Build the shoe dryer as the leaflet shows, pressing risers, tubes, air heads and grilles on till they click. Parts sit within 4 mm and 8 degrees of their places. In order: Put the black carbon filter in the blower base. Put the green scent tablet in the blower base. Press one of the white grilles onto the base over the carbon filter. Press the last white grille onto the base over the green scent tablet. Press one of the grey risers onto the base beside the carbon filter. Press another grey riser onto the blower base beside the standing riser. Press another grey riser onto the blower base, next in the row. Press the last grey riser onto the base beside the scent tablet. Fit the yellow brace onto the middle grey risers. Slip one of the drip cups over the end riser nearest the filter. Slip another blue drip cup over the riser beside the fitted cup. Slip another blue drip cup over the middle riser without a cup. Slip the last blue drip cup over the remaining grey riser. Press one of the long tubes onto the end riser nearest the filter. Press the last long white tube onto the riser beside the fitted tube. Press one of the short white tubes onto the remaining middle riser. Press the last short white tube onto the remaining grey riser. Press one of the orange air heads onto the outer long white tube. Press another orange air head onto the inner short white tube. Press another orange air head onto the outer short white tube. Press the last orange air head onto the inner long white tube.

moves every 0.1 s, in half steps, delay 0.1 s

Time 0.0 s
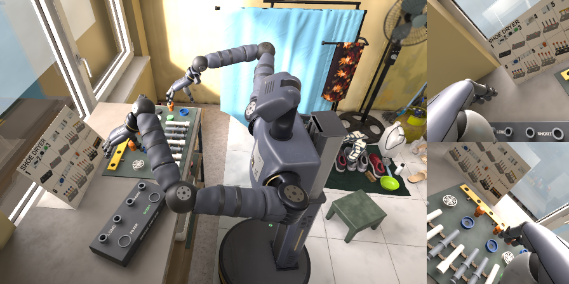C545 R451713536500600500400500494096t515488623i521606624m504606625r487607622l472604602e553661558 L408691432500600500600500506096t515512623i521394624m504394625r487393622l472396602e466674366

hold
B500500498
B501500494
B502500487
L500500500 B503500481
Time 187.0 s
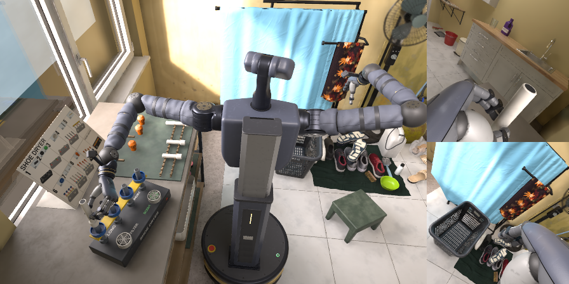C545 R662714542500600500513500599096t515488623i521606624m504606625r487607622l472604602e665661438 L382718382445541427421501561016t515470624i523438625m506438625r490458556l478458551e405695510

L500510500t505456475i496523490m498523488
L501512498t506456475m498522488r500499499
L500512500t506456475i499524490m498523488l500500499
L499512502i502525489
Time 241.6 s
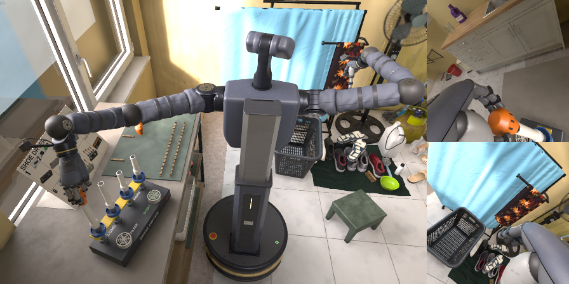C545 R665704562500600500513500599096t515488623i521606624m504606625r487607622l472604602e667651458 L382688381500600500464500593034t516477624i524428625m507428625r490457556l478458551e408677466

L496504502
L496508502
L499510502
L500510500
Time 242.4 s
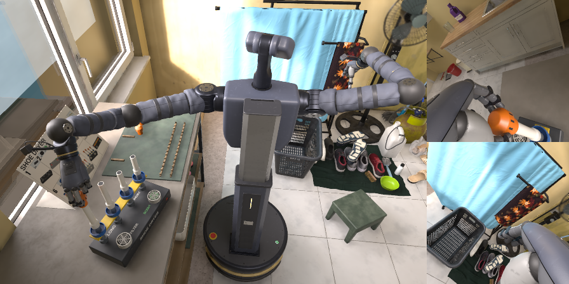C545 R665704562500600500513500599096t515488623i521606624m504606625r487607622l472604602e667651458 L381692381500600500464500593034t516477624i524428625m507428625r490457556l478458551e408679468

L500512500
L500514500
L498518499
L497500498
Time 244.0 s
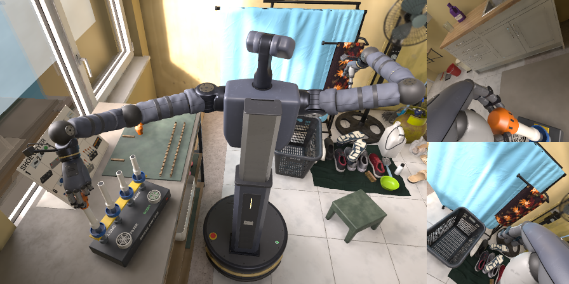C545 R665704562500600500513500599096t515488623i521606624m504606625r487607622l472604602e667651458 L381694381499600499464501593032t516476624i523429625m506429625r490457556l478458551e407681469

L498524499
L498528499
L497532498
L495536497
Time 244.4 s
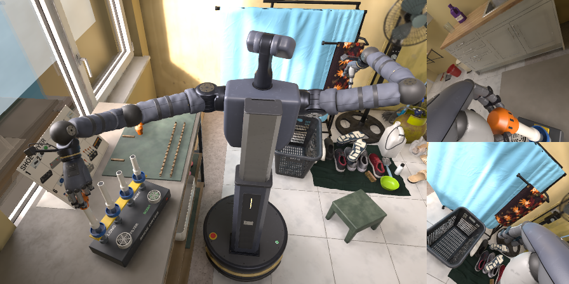C545 R665705563500600500513500599096t515488623i521606624m504606625r487607622l472604602e667651458 L382695381499600498464502593032t516476624i523429625m506429625r490456556l478458551e407681470

L495540497
L495544497
L495548497
L495546497
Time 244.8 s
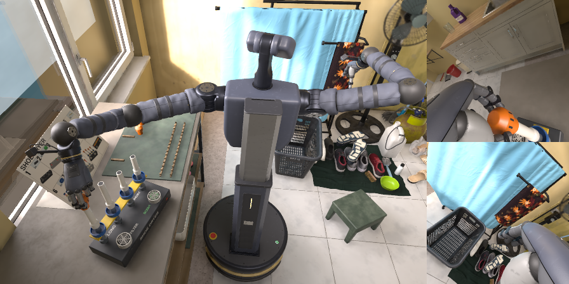C545 R665705563500600500513500599096t515488623i521606624m504606625r487607622l472604602e667651458 L382696381499600497464502593032t517476624i523429625m506429624r490456556l478458551e407682470

L493504496503500499500
L494504494504500498500
L496508495
hold
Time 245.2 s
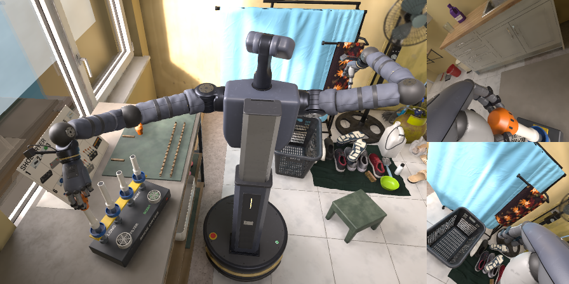C545 R665704562500600500513500599096t515488623i521606624m504606625r487607622l472604602e667651458 L381696381500600499464501593032t516476624i523429625m505429625r490456556l478458551e407682470

hold
hold
L499506497503500499500t503467488i499517495m500516494
R498500499 Lt500492498i500504499m500504499
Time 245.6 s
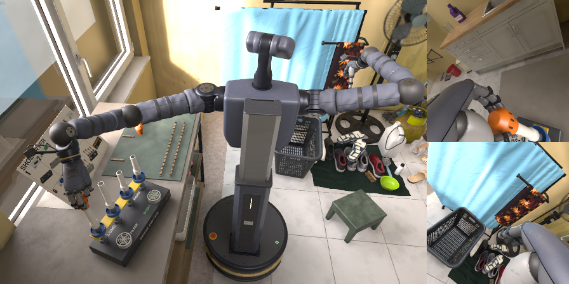C545 R665704562500600500513500599096t515488623i521606624m504606625r487607622l472604602e667651458 L381695381500600499464501593032t517476624i523429625m506429625r490456556l478458551e407682470

Lt500501500i500499500m500499500
L498504499t500502500i499497500m500498500
Lt500502500i499496500m500497500
L500498500t500505500i500495500m500495500r500501501l500500501
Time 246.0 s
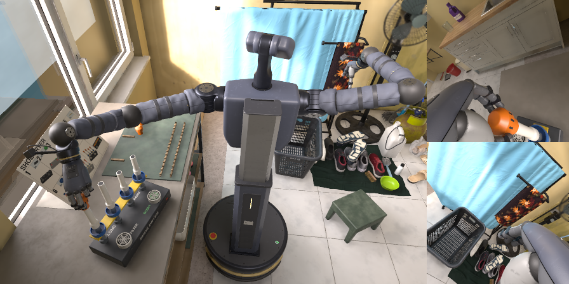C545 R665704562500600500513500599096t515488623i521606624m504606625r487607622l472604602e667651458 L381696381500600500464500593038t517479624i523426625m506427625r490456556l478458551e407681469

L500476500t499511499i500492500m500489500r500502503l500502504
L502452504t499507500i500496500m500493500r500504505l500501503
L505438529t499505500i500496500m501495500r500502506l501502505
L506438558m501500500r500501503l500500503
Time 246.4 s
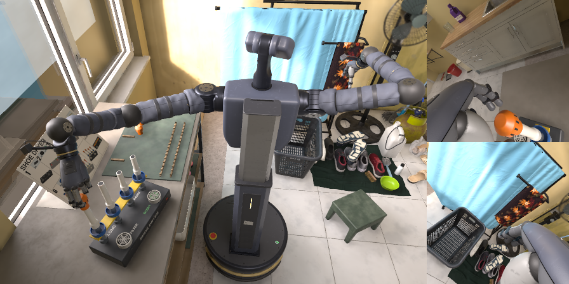C545 R665704562500600500513500599096t515488623i521606624m504606625r487607622l472604602e667651458 L381689382500600500464500593054t516488624i523419625m506418625r490460560l478459554e408679468

L506460589499502502500r500500502l500500503
L507486606499504502500t499500500r500500502l500500502
L508506611500504500500
L509514610498504499500r500500502l500500501
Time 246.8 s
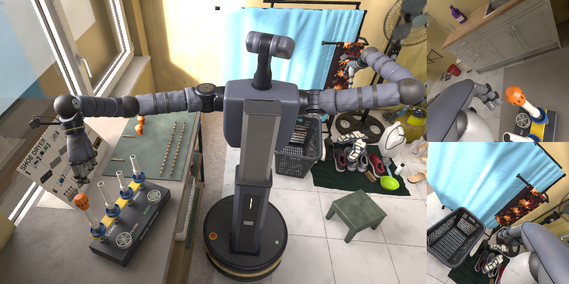C545 R665704562500600500513500599096t515488623i521606624m504606625r487607622l472604602e667651458 L383682401498600499466500594056t515489624i523418625m507418625r490460564l478460558e403679482

L509522607499504497500r500500502l500500501
L507526606
L505532605502504497500
L502536603502504497500l501501501
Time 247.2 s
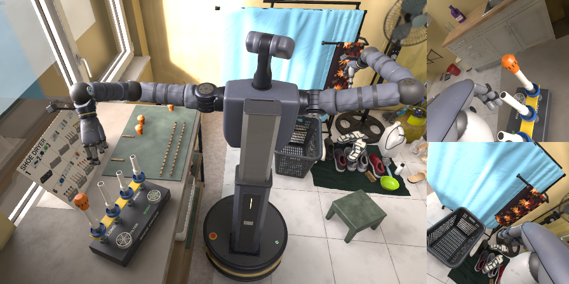C545 R665704562500600500513500599096t515488623i521606624m504606625r487607622l472604602e667651458 L385687425499600499469501595056t515489624i523418625m507418625r490460566l478460559e402679511

L500540602503504495500
L499542600503504495500
L498544598503504495500
L498546598505506496500
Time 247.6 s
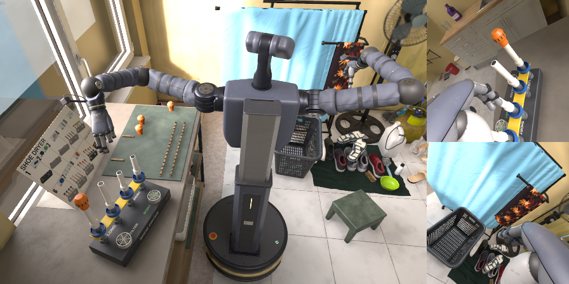C545 R665704562500600500513500599096t515488623i521606624m504606625r487607622l472604602e667651458 L385696447502600500472500596056t515489624i523418625m507418625r490460566l479461560e410676536

L498548598
L500550599501504498500
L501550597501504498500
L501548597501504498500
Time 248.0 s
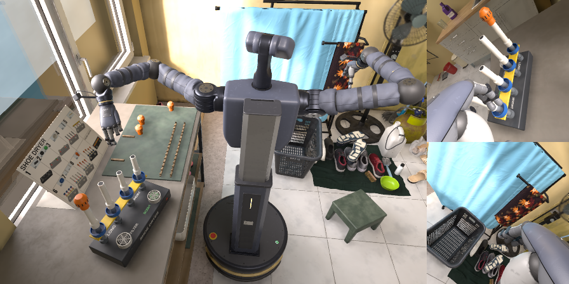C545 R665704562500600500513500599096t515488623i521606624m504606625r487607622l472604602e667651458 L385707468503600502476499597056t515489624i523418625m507418625r490460566l479461560e421677553

L501548597501504498500
L501550597503504499500
L502550598502504501500
L502548598499504502500
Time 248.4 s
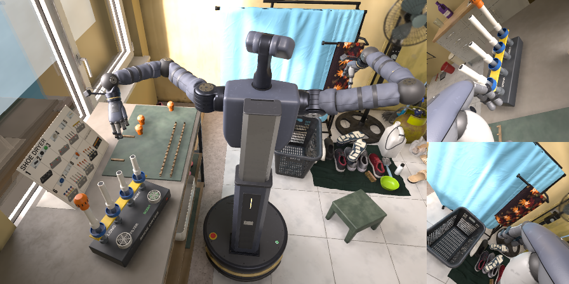C545 R665704562500600500513500599096t515488623i521606624m504606625r487607622l472604602e667651458 L385718489504600502478499598056t515489624i523418625m507418625r490460566l479461560e435683566

L502548598499504502500
L503550596502504501500e557520529
L502552595502504501500e553516524
L502552595
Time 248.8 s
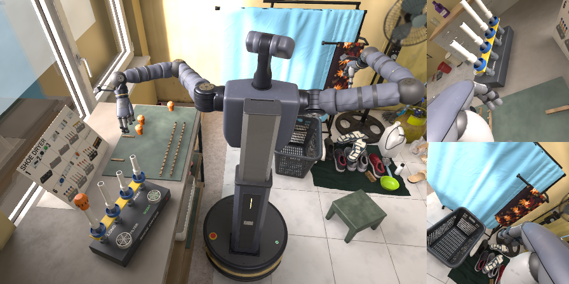C545 R665704562500600500513500599096t515488623i521606624m504606625r487607622l472604602e667651458 L385729511503600501481499598056t515489624i523418625m507418625r490460566l479461560e448689574

L502552595499504502500
L503552594499504502500
L503556594499504502500
L502558591e532518506
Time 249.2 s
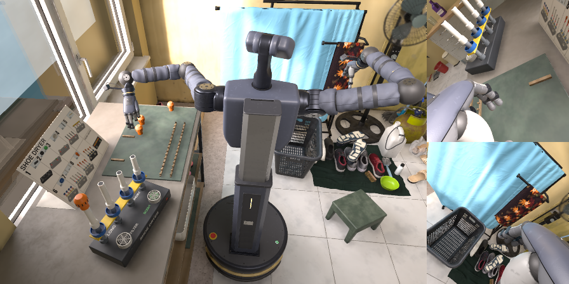C545 R665704562500600500513500599096t515488623i521606624m504606625r487607622l472604602e667651458 L386740531501600500484500599056t515489624i523418625m507418625r490460566l479461560e459695577

L504558580502504501500
L503556568502504501500
L502548546
L500540526
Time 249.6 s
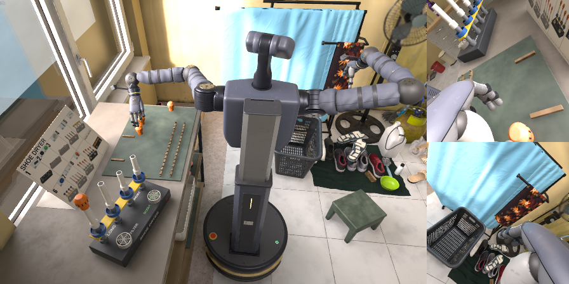C545 R665704562500600500513500599096t515488623i521606624m504606625r487607622l472604602e667651458 L386753548500600500486500599056t515489624i523418625m507418625r490460566l479461560e464700578

L498522511
hold
L500500500
hold
L500502500
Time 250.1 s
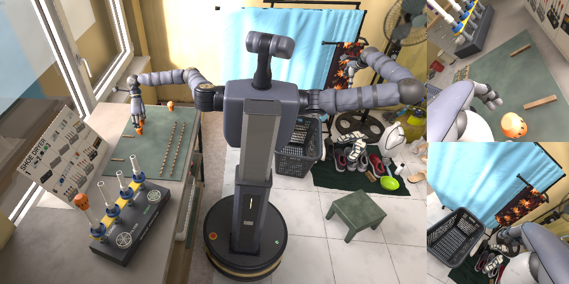C545 R665704562500600500513500599096t515488623i521606624m504606625r487607622l472604602e667651458 L386757550500600500486500599056t515489624i523418625m507418625r490460566l479461560e464702577

L499510497
L499522497499500502500
L499532497
L498536499t500495500i500504500m500504500
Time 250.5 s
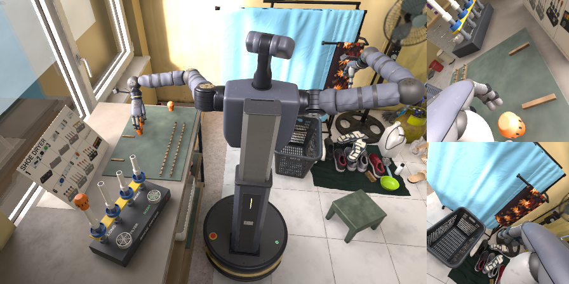C545 R665704562500600500513500599096t515488623i521606624m504606625r487607622l472604602e667651458 L386760550500600500486500599056t515489624i523418625m507418625r490460566l479461560e464704577

L498532499t500488500i500512500m500512500e495508497
L500524500t500488500
L500512500t500498500i500501500m499500500
Lt501492498i500502499m500502499r500500498l500500499
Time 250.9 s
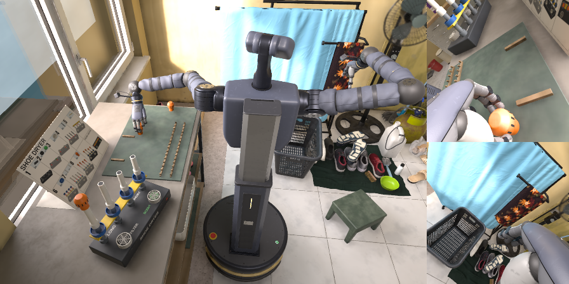C545 R665704562500600500513500599096t515488623i521606624m504606625r487607622l472604602e667651458 L386766549500600500486500599037t515480624i523428625m507428625r490460566l479461560e463706576

Lt501484497i499506499m500506498r500500497l500500497
Lt502479495i499510498m500510497
L500500500i499510498r500500497l501500497
Lt501481496i499511498m499510498r500500497l501499497
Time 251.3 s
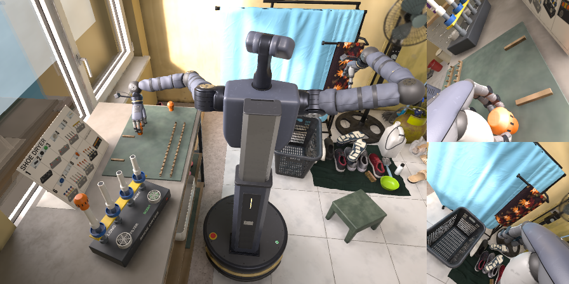C545 R665704562500600500513500599096t515488623i521606624m504606625r487607622l472604602e667651458 L386766550500600500486500599035t515477624i523427625m506427624r490460563l479461557e463707576

hold
Lt501481495r500500497l500500498
L500496500l500500498
L501474498r500499497l500500498
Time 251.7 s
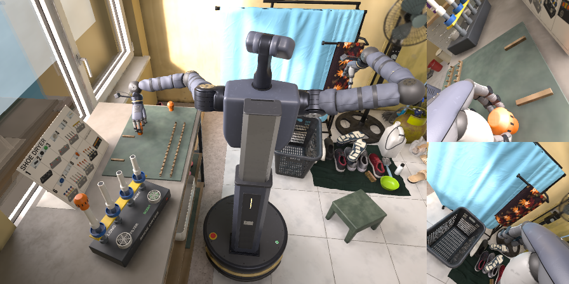C545 R665704562500600500513500599096t515488623i521606624m504606625r487607622l472604602e667651458 L386766549500600500486500599034t515477624i523428625m506428625r491460560l479460554e463707576

L500448493
L500432467
L497426437r499499499l500499499
L495430417e486470503
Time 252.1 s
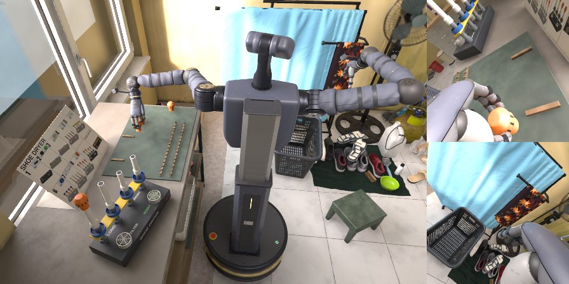C545 R665704562500600500513500599096t515488623i521606624m504606625r487607622l472604602e667651458 L386755545500600500486500599034t515477624i523428625m506427625r491459558l479460552e464703577

L495436410500502500500e483472501
L497442406r500499499l500499499e478478498
L497446404e468480494
L497448404e463480491
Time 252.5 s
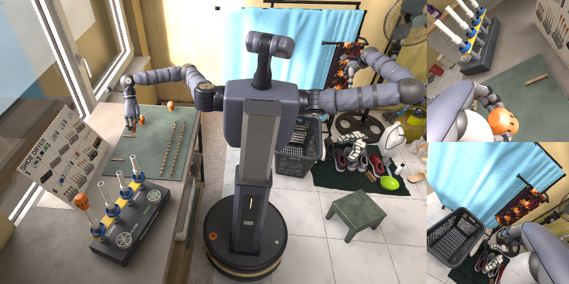C545 R665704562500600500513500599096t515488623i521606624m504606625r487607622l472604602e667651458 L385740522500600500487500599034t515477624i523428625m506427625r490458556l478458551e458696577

L495448402e456480487
L497450404500500500500e451476484
L497450404e446476478
L498448402499502502500e445474475
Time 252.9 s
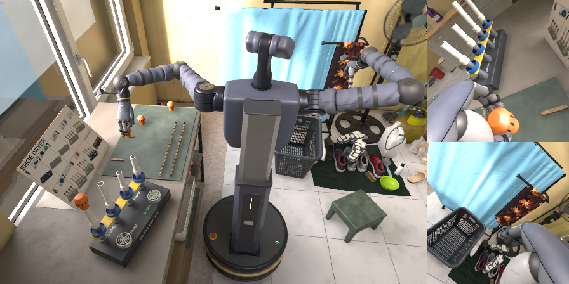C545 R665704562500600500513500599096t515488623i521606624m504606625r487607622l472604602e667651458 L385730504500600501487499599034t515477624i523428625m506427625r490458556l478458551e450692574

L498448402
L499448403
L500446406
L501446404
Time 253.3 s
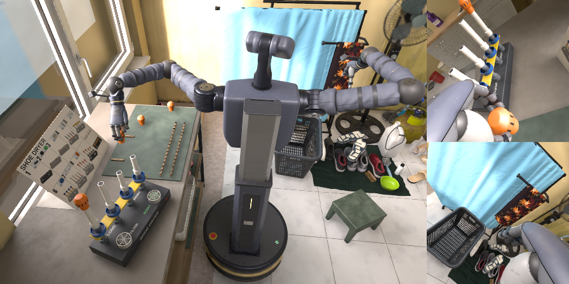C545 R665704562500600500513500599096t515488623i521606624m504606625r487607622l472604602e667651458 L384719483499600500488499599034t515477624i523428625m506427625r490458556l478458551e437686568

L501446404
L503446405498500499500
L504446403
L506448404t500481495m501510497r500499499
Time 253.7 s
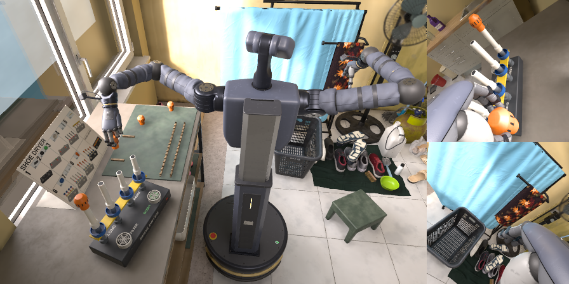C545 R665704562500600500513500599096t515488623i521606624m504606625r487607622l472604602e667651458 L385707462500600500488500599034t515477624i523428625m506427625r490458556l478458551e423680556

L507450403
L508452401
L508454401
L509458399
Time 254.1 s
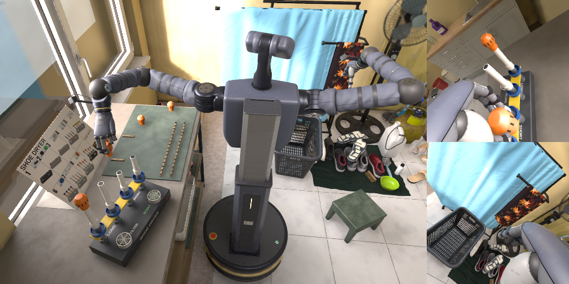C545 R665704562500600500513500599096t515488623i521606624m504606625r487607622l472604602e667651458 L386696441500600500488500599034t515477624i524428625m507427625r490457556l478458551e411677538

L509458399
L511462399
L513466397500502500500
L511476403
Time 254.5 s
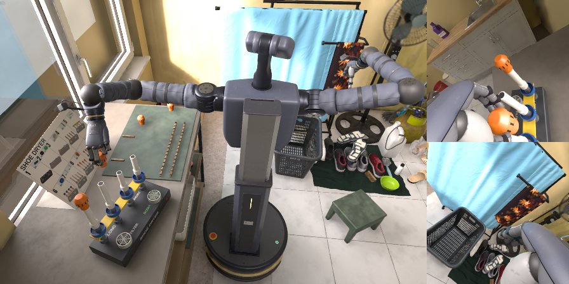C545 R665704562500600500513500599096t515488623i521606624m504606625r487607622l472604602e667651458 L389687419500600500488500599034t515477624i524428625m507427625r490457556l478458551e402679513

L511490415
L508508439
L505520465
L501518487
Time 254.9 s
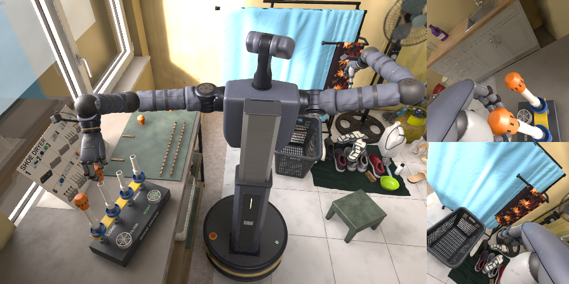C545 R665704562500600500513500599096t515488623i521606624m504606625r487607622l472604602e667651458 L391687402500600501489499599034t515477624i524428625m507427625r490457556l478458551e402681493

hold
hold
hold
hold
L499502502
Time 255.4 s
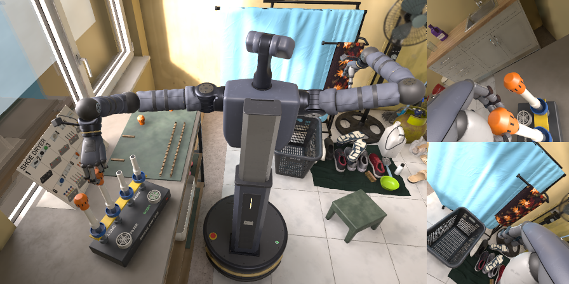C545 R665704562500600500513500599096t515488623i521606624m504606625r487607622l472604602e667651458 L391688401500600500489500599034t515477624i524428625m507427625r490457556l478458551e402681492

L498506503
L498510503
L501512503
L502512501
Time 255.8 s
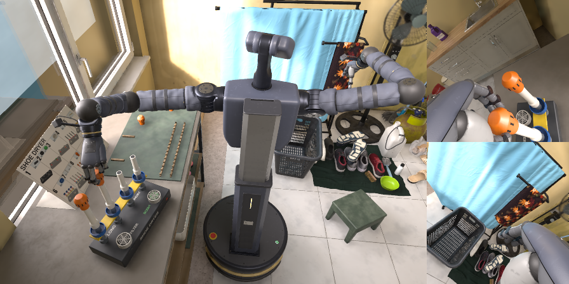C545 R665704562500600500513500599096t515488623i521606624m504606625r487607622l472604602e667651458 L390690402500600500489500599034t515477624i524428625m507427625r490457556l478458551e401681494

L501510498
L500510500t502481495m499510497
L500512500
L500512500
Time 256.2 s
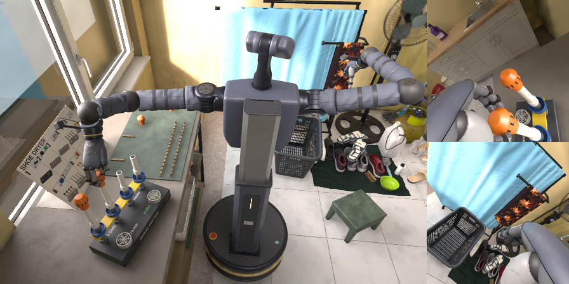C545 R665704562500600500513500599096t515488623i521606624m504606625r487607622l472604602e667651458 L390692402500600500489500599034t515477624i524428625m506427625r490457556l478458551e401681495

L500510500
L500510500
L500510500
L500506500
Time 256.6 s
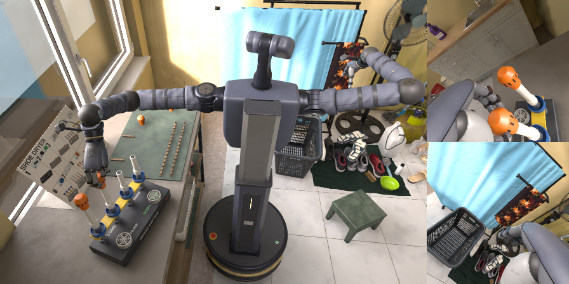C545 R665704562500600500513500599096t515488623i521606624m504606625r487607622l472604602e667651458 L390695402500600500489500599034t515477624i523428625m506427625r490457556l478458551e401682496

hold
hold
L500478500
L502456501
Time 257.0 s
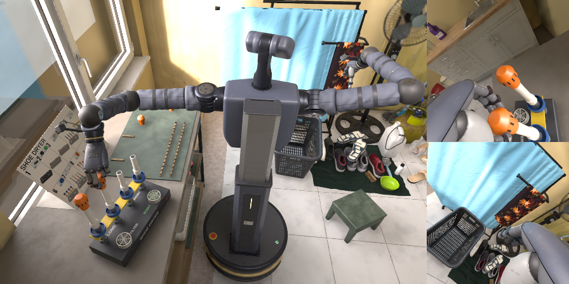C545 R665704562500600500513500599096t515488623i521606624m504606625r487607622l472604602e667651458 L390695402500600500489500599034t515477624i523428625m506427625r490457556l478458551e401682497

L504436509500502500500
L510430522502504501500
L522452547500504500500
L533490568
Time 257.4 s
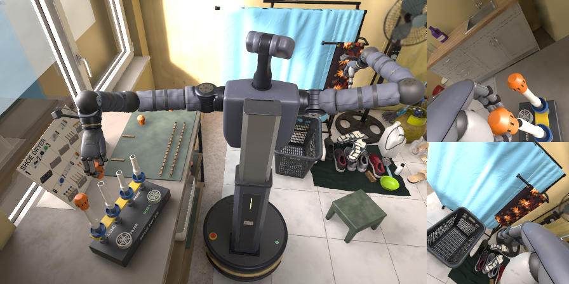C545 R665704562500600500513500599096t515488623i521606624m504606625r487607622l472604602e667651458 L392682405500600500491500600034t515477624i523428625m506427625r490457556l478458551e402680492

L533524575
L529546567499496497500
L519560545501496498500
L511562524
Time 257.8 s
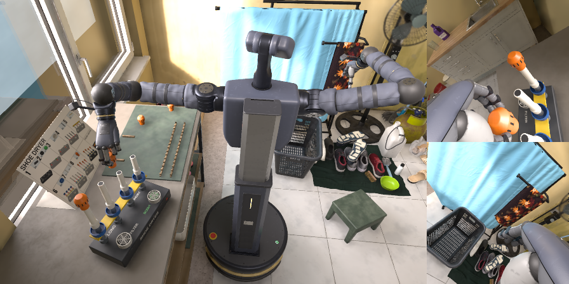C545 R665704562500600500513500599096t515488623i521606624m504606625r487607622l472604602e667651458 L399688420500600500490500600034t515477624i523428625m506427625r490457556l478458551e402679511

L505552508
L502538501
L500522500
hold
